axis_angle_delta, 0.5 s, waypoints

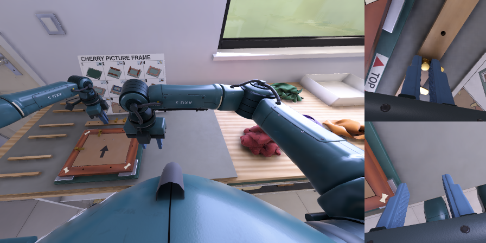R 343 85 944, 0 0 -100, -9 -100 0, 46. L 562 361 857, 0 0 -100, 97 25 0, 12. Base. Head -4 48. Camera 108 -5 1320, 67 -5 -74, -7 -100 0

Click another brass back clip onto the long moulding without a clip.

left position: -0.1 0.0 3.0; rotation: 0.82 -0.33 0.47 0.1; gripper: 0.0
base: 0.0 0.0 0.0
